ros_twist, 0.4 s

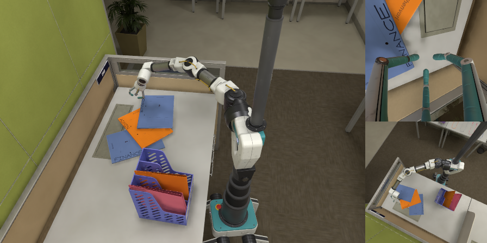R 619 -780 90, 33 -39 -86, 56 -65 51, 39, tips 0 -26 199, 22 13 200, -23 13 199. Base. Camera 319 767 1452, -1 -67 -74, -100 7 -4

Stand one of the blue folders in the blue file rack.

twist: {linear: {x: 0.029, y: -0.018, z: -0.122}, angular: {x: -0.01, y: -0.02, z: 0.00}}
gripper: {position: 0.039}
thumb: {thumb_x: 0.000, thumb_y: 0.000, thumb_z: 0.000}
index: {index_x: 0.000, index_y: 0.000, index_z: 0.000}
middle: {middle_x: 0.000, middle_y: 0.000, middle_z: 0.000}
cmd_vel: {linear: {x: 0.000, y: 0.000}, angular: {z: 0.000}}
